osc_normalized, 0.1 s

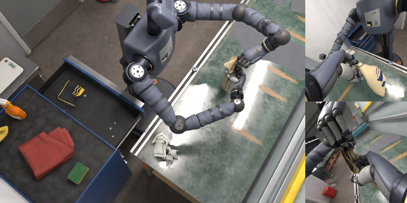R 462 110 293, -84 49 -25, 51 86 0, 33, tips 15 24 124, 21 71 125, 4 72 125, -13 71 122, -27 73 110. L 489 146 371, -20 1 -98, 54 84 -11, 0, tips 16 -46 121, 22 -58 125, 4 -56 124, -12 -53 122, -27 -55 109. Base. Camera 485 -710 1581, -21 32 -92, 86 52 -2

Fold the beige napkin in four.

[0.000, 0.000, 0.000, 0.000, 0.000, 0.000, 0.42, 0.000, -0.006, 0.003, 0.000, 0.000, 0.000, 0.000, 0.000, 0.000, 0.000, 0.000, 0.000, 0.000, 0.000, 0.000, 0.000, 0.000, 0.000, 0.000, 0.000, 0.000, 1.00, 0.000, 0.000, 0.000, 0.000, 0.000, 0.000, 0.000, 0.000, 0.000, 0.000, 0.000, 0.000, 0.000, 0.000, 0.000, 0.000, 0.000, 0.000]
